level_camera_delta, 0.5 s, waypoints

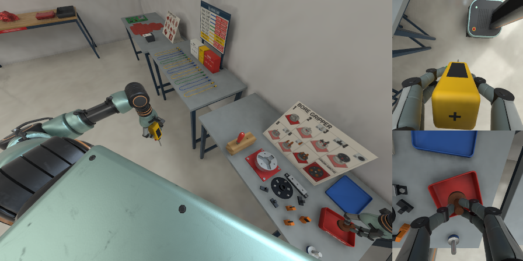R 700 729 -29, 5 100 -6, 63 -8 -78, 7, tips 0 -13 145, 12 10 146, -12 12 147. L -208 550 360, 0 100 0, -43 0 -90, 36, tips 0 26 145, 12 -27 147, -12 -27 146. Base. Camera 830, 0 83 56, 100 0 0

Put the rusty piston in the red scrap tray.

R498504501500499500493t500513494i500491497m500488495 L500499500500499500485t500475491i500521494m500521493
